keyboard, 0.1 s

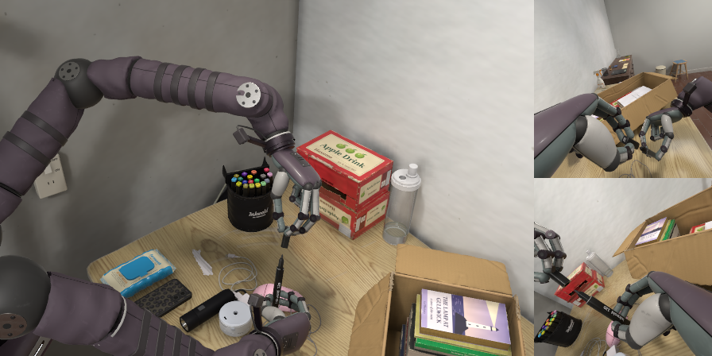R 29 830 744, -22 36 91, 96 22 15, 9, tips 15 31 139, 24 54 141, 7 55 141, -9 37 58, -23 36 52. L 48 696 805, -15 91 -39, -84 10 53, 6, tips 14 -31 139, 24 -50 140, 6 -53 141, -9 -36 58, -23 -35 52. Camera 1016, 1 58 81, 100 -1 0

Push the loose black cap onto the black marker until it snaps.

R> x9 L> a2 f4 s1 q1 l1 x6
